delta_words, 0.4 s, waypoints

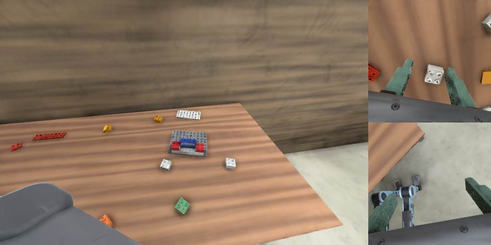R 405 253 -7, 1 100 1, 93 0 -36, 110. L -697 394 215, 2 100 0, -32 0 -95, 53. Base. Head 21 42. Camera 454, 0 67 74, 100 0 0

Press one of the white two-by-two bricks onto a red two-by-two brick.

R right 0 L left 35 down 9 near 5 tipaway 0
